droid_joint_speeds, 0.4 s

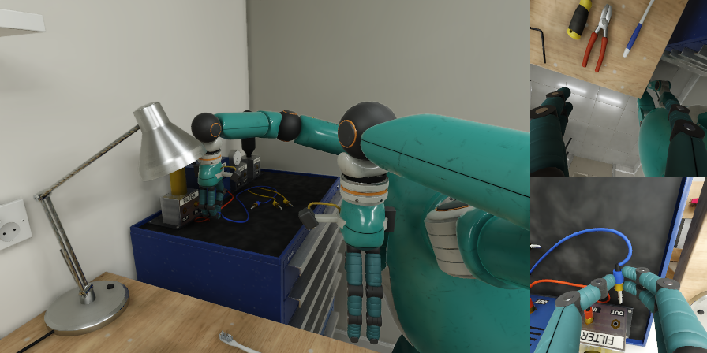R joints 118 42 -77 74 99 -101 -21, 555 -84 63, 0 -13 -99, 18 98 -13, 8, tips 0 -12 144, 12 12 146, -12 13 146. L joints 90 120 -34 144 -47 94 -34, 236 301 113, 0 0 -100, 0 -100 0, 126, tips 0 75 145, 12 -74 147, -12 -74 147. Torso joints 434. Base. Camera 309 719 418, 13 -95 -30, -99 -13 -2

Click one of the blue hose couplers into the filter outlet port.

[-0.01, -0.03, -0.01, -0.07, -0.02, 0.01, 0.05, 1.00, 0.000, 0.000, 0.000, 0.000, 0.000, 0.000, 0.000, 0.000, 0.000, 0.00, 0.00, 0.00, 0.00, 0.00, 0.00, -0.01, 0.00, 0.000, 0.000, 0.000, 0.000, 0.000, 0.000, 0.000, 0.000, 0.000, 0.000, 0.000, 0.000, 0.000]
